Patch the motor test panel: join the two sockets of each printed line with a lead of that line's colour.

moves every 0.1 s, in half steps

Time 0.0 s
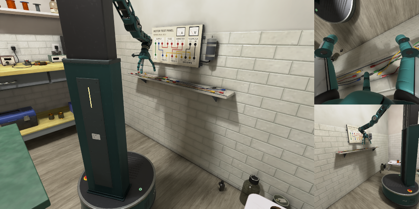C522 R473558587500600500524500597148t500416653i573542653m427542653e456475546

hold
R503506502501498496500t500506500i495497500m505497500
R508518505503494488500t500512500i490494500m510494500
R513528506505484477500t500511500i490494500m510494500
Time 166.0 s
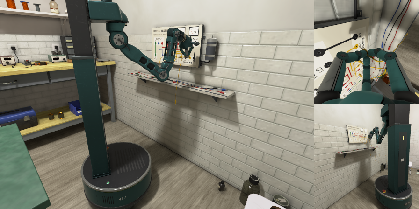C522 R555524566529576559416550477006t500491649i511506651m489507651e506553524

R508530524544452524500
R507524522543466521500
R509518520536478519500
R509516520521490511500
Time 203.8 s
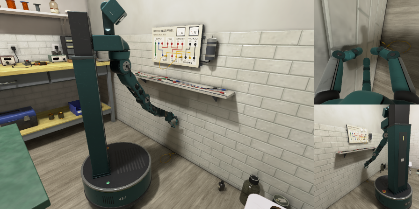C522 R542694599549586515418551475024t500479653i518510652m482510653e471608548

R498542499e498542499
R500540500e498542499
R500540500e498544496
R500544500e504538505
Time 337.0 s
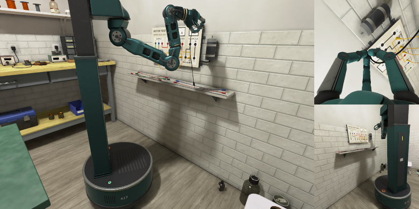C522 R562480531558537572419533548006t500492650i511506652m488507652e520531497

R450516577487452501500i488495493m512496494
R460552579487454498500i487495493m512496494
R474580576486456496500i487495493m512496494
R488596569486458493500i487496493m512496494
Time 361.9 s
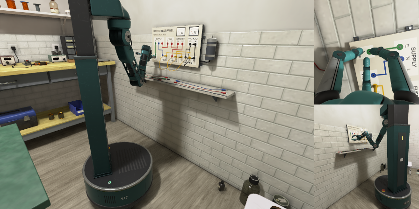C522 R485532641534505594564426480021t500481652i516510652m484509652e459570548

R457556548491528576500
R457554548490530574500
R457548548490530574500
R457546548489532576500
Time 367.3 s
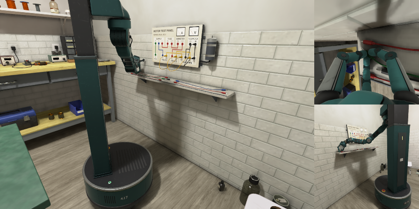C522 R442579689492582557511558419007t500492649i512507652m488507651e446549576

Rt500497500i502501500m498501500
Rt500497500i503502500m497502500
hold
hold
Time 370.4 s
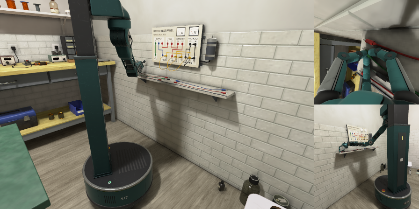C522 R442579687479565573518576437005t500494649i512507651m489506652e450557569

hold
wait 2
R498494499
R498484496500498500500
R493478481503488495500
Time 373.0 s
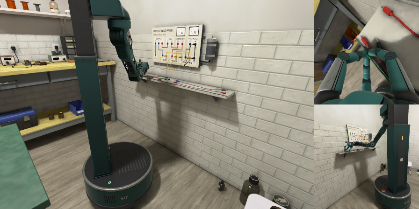C522 R436578666456564563558574466006t500492650i512507651m488507652e456563560

hold
Rm511494494
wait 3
R502494501
R503488502
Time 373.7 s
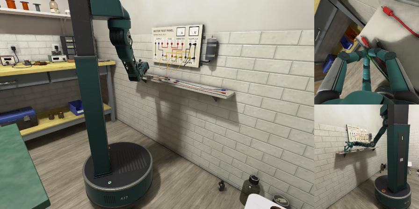C522 R436578666456564563558574466006t500492650i511507651m488507652e456563560

R504476505501502498500
R507464507503504495500
R513450513505512489500
R520442518508520484500
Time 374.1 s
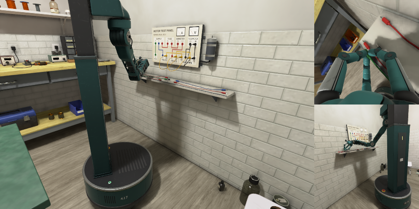C522 R437572667460564565560573465006t500492650i511507651m488507652e456563561

R525434524514530475500
R530426524517536470500
R530420517524540468500
R529416510526542467500
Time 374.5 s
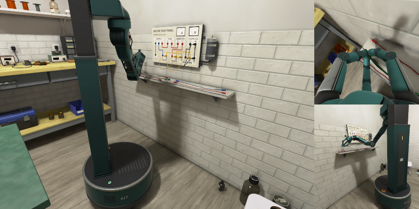C522 R445555673493560580564564458006t500492650i511507651m488507652e451563561

R529416500528544468500
R527412491528542468500
R524414485528542468500
R524414482527542470500
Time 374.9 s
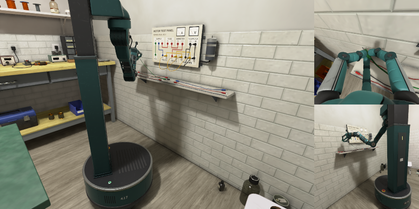C522 R451536672530540586564559450006t500492650i511507651m488507652e444564561

R525416480527540470500
R526414479528540468500
R526414479526540467500
R525416480525540469500
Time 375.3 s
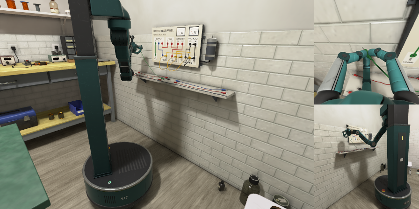C522 R457517667561513578561555443006t500492650i511507651m488507652e438563562

R524422482524536470500
R520428484521532471500
R514440485516524475500
R509456489512518482500
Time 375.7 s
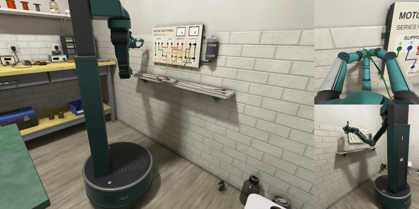C522 R462501663577488563559553438006t500492650i511507651m488507652e435559565

R506476494507510490500
R502492497
hold
hold
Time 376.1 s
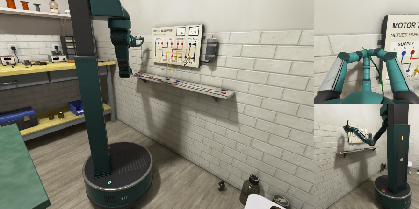C522 R463498662579483559558552437006t500492650i511507651m488507652e435559566

hold
hold
R501486498498504503500
R502466494496508507500
R497440483492514512500
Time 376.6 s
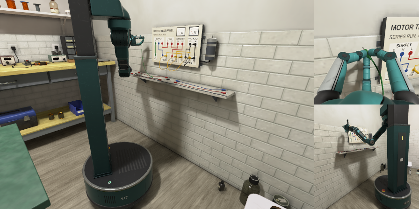C522 R463495662581485557555552435006t500492650i511507651m488507652e434556569

R491426470488522518500
R483416446481526526500
R478420424475526531500
R483440405470524535500
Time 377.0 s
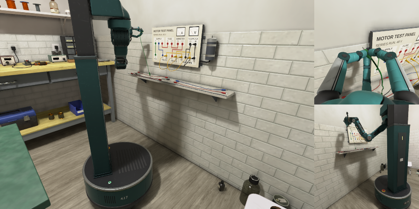C522 R461481653589503545537551423006t500492650i511507651m488507652e423541579

R494464396466524538500
R516494403470524535500
R535520420475522531500
R549552451482520524500
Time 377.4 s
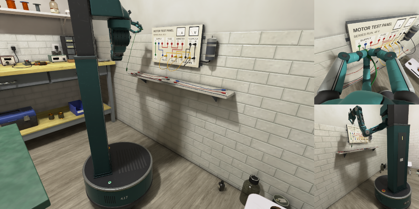C522 R461476632591534526512539409006t500492650i511507651m488507652e418527585

R554574480489518517500
R549596506493514510500
R540608523499510504500
R534612539506506499500
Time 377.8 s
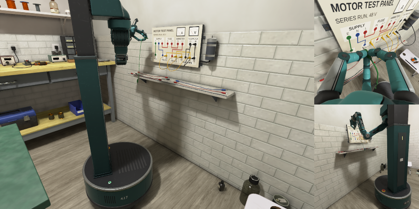C522 R472494629588545513497532405006t500492650i511507651m488507652e426538582

R532610547507504497500
R530606549508500495500
R529600547509498497500
R529586540508498498500
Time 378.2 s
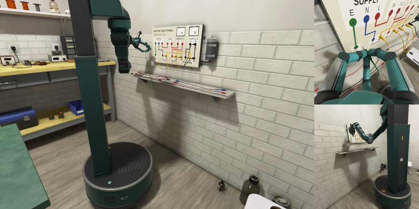C522 R479517638590542513496537407006t500492650i511507651m488507652e433552573

R525566531506496499500
R523542520
R520522510
R512508503
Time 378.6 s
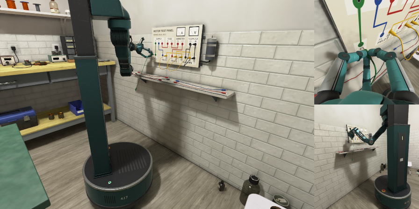C522 R484530645590541516497540409006t500492650i511507651m488507652e437556569

hold
hold
hold
hold
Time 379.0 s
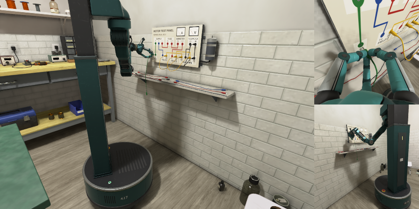C522 R485530645590541516498540409006t500492650i511507651m488507652e437556569

hold
hold
hold
R504498505500498500500
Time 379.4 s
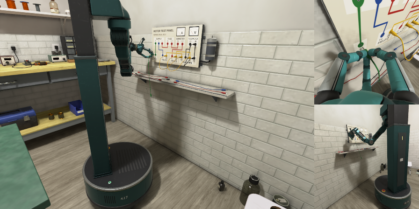C522 R485530645590541516498540409006t500492650i511507651m488507652e437556569

R507498507500496500500
R507498507
R507500504
R507500504
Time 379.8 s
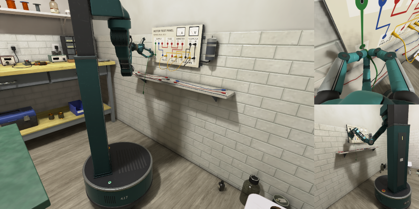C522 R486530646590541517499540409006t500492650i511507651m488507652e438556570

R505500503
R503500502
hold
hold
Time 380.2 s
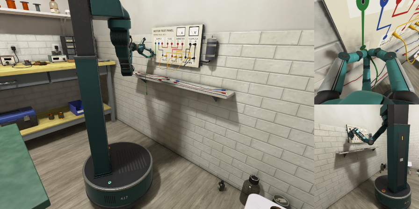C522 R487530647590541517499540409006t500492650i511507651m488507652e439555570

hold
hold
hold
hold
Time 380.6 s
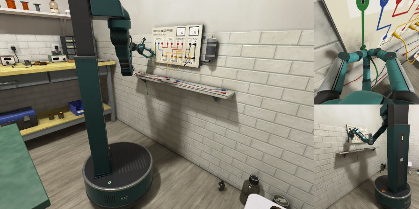C522 R487530647590541517499540409006t500492650i511507651m488507652e439555570

hold
R507500504501496498500
R512502508503492495500
R510502507
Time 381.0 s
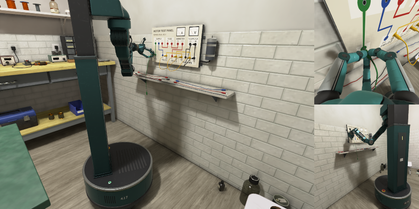C522 R488530647590540519501541409006t500493650i511507651m488507652e440556569

hold
R508500505
hold
hold
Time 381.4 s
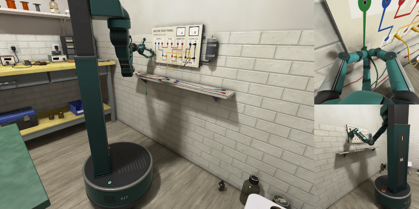C522 R488530648590539521503541409005t500493650i511507651m488507652e440557569

hold
hold
hold
R502500501t500501499i494497497m507496497
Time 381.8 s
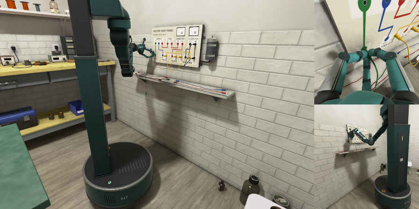C522 R488530648590539521503541409005t500493650i511507651m488507652e440557569

R498500499t500501500i499499500m501499500
R497498501t500499500i501500500m499500500
Rt500498500i501501500m499501500
R497496501t500497500i501501499m499501499
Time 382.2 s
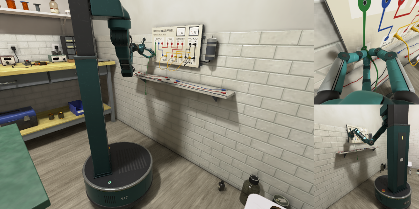C522 R488530647590539521503542409009t500492650i513507652m486508653e439557569

R496498499503500499500t500497500i502501499m499501499
R493502493505500496500
R491506485506500494500i500500501
R497508483505500496500i499500500
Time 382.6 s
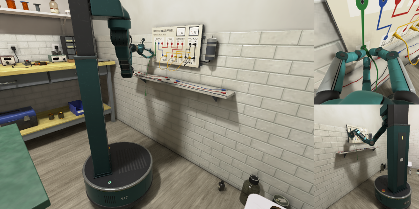C522 R486530647590537522504544410013t500489650i514508651m485508652e439559567

R504506491504500498500t500497501i500500501
R505504496t500495502
Rt500495502i501501501m500500501
hold
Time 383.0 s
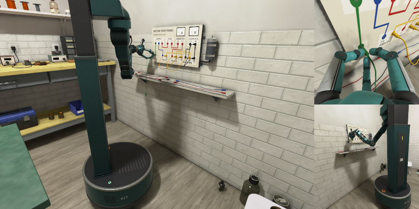C522 R487531645591535523505546411015t500485651i514508652m485509652e439560565

Rt500501501i498499500m501499500
Rt500504501i496498500m504497500
hold
Rt500505500i496498500m504498500
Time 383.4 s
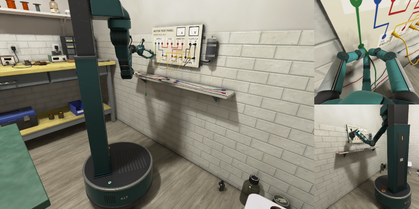C522 R486531645591535523505546411010t500488653i511507652m488507653e439560565

Rt500506500i496498500m501500500
Rt500504500i496498500
Rt500505497i494497497m507496496
Rt500506496i493496495m510494495
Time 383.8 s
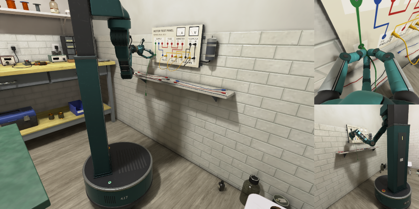C522 R486531645591535523505546411005t500491653i509505653m489507653e439560565

Rt500507496i492495495m510494495
R503500502m509495496
R506498506
R511498509
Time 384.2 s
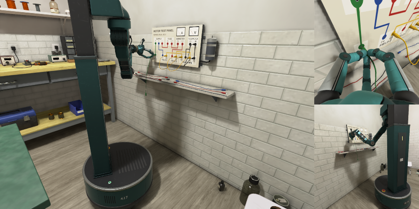C522 R487530645591535523505546411004t500492652i509505652m489506653e439560565

R516500513
R517500514
R519502515t500505498
R519502515
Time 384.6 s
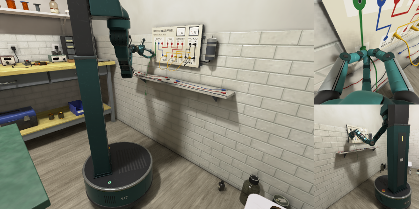C522 R488530646591535523505546411004t500492652i509505652m489506653e440559566

hold
hold
hold
R509502504
R503500502t500504498i494497497m507496497
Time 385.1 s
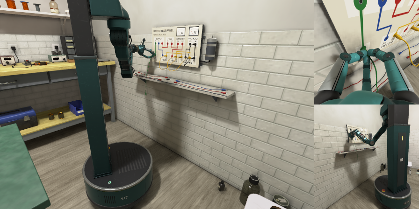C522 R488530647591535523504546411004t500492652i509505652m489506653e440559567

R502500501t500501499i498499499m502499499
R502500501t500499500i501500500m499500500
R500500500t500499500i501501500m499501500
Rt500498500i502501500m498501500
R499498502t500498500i502501500m498501500
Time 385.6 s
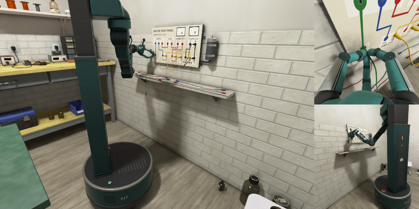C522 R488530647591535523504546411009t500490652i511507652m487508653e440559566

R497496501t500493500i505503500m495503500
R490494501t500492500i505503500m495503500
R487494498m497502500
R483494496m500500499
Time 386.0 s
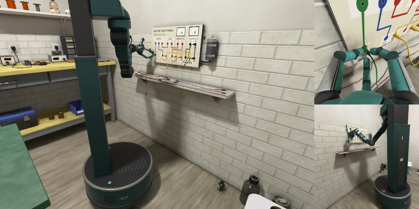C522 R486529647591535523505546411021t500482652i516509652m483510653e439559567

R480494494498500499500t500497500i502501500m499500500
R461500491489496498500t500496500i503502500m498501500
R439508487477492499500
R427528481460486500500
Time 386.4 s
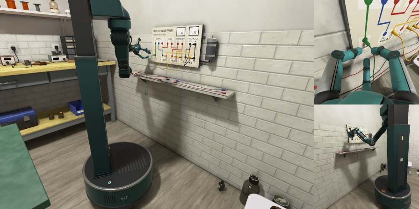C522 R476530645590537522509535407027t500478652i519511652m481511653e434559566

R426550478446482498500
R439576472436478499500
R453594469433476500500
R462606466434476502500
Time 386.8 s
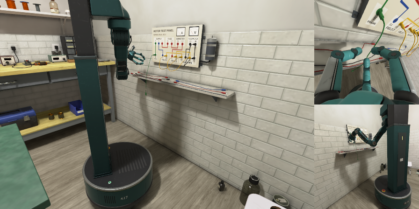C522 R464545639588544519523495403027t500478652i519511652m481511653e430561562

R466610464437476502500
R468610465437474502500
R468612465435472501500
R472612465437472502500
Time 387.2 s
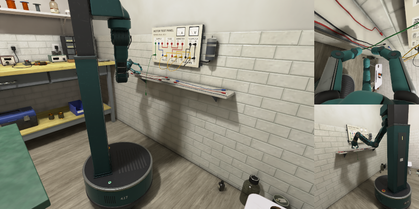C522 R456572631585552512543448426027t500478652i519511652m481511653e430566556

R480612468438472503500
R489616473438470503500
R499616483441470502500
R513606494443470506500
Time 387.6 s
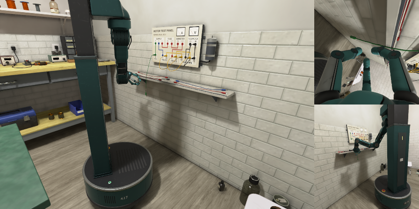C522 R455596625582557506555423467027t500478652i519511652m481511653e432567554

R527590506446470510500
R536564514456474512500
R536538519468482513500
R523516513482490510500
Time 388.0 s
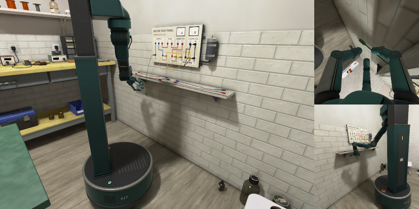C522 R461609628577564501564423500027t500478652i519511652m481511653e436563561

hold
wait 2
R500500500
hold
hold
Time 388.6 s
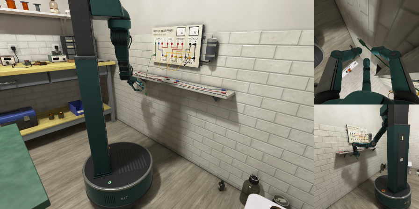C522 R462609628576565501565424501027t500478652i519511652m481511653e437562562

hold
R506508499t500501500i497499499m503498499
R512518500t500505498i493496497m507496497
R519530500499500497500t500501499i498499499m502499499
R523534501t500501501i500500501m500500501
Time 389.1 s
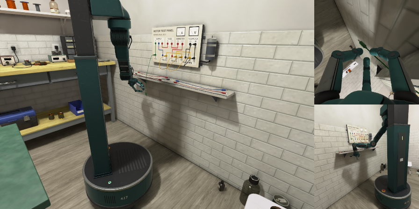C522 R464613628577564501564423501019t500481651i515509651m485508651e438562562

R523534501t500499501i501500501m500500501
R523530501t500504499i495497498m505497498
R522522500t500501500i501500500m500500501
R519516500t500503499i497498499m503498499
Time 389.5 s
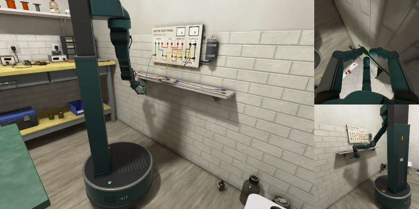C522 R469619629577564501564423501016t500482651i514508651m487508651e440562563

Rt500499501i502501502m497501501
R503502499t500501500i499499500m502499499
R500500500t500499501i502501501m498501501
Rt500504501i497498501m502499501
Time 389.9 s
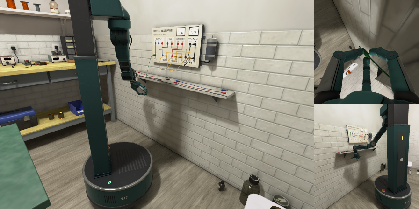C522 R470620629577564501564423501017t500482652i515508652m486508651e440562563

Rm502499501
Rt500505500i496498500m504498500
Rt500506500i495497500m505497500
Rt500506500i499500500m500500499
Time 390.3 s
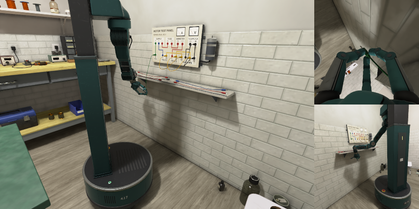C522 R470620629577564501564423501011t500488653i513507653m488507653e440562563

Rt500501499i497498498m503498498
Rt500503497i492495495m508495495
Rt500507496i487493493m513493494
Rt500509495i486492492m514492492
